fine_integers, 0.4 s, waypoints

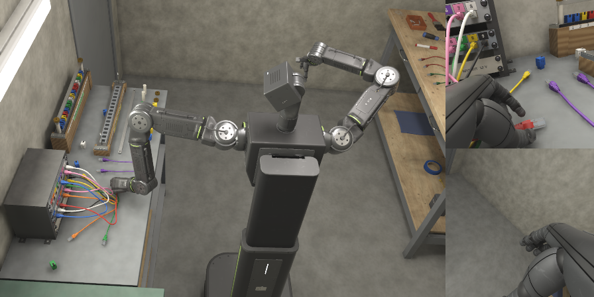R 545 -159 354, 0 0 -100, 100 0 0, 81, tips 13 -10 103, 18 89 104, 3 90 105, -11 90 102, -24 88 86. L 144 636 20, 54 22 -81, 10 -97 -20, 10, tips 13 -23 104, 13 -56 105, 5 -37 62, -8 -34 56, -17 -33 51. Base. Camera -1159 343 1588, 70 -7 -71, -2 -100 8
54487,-15907,35360,-22226,-22196,40,8060,1253,-1035,10329,1775,8899,10427,330,8962,10528,-1055,8990,10218,-2367,8784,8576,14411,63579,2040,-27930,-524,-8440,1031,1271,-2321,10442,1271,-5554,10541,539,-3669,6231,-821,-3396,5564,-1746,-3282,5067,0,0,0

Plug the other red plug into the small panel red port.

54492,-15884,35352,-22230,-22202,50,8060,1252,-1034,10329,1776,8898,10428,330,8961,10528,-1056,8989,10218,-2367,8783,8577,14674,63635,1572,-27936,-537,-8437,767,1271,-2620,10442,1271,-5254,10541,535,-3662,6232,-823,-3399,5566,-1800,-3258,5053,4,-8,-2
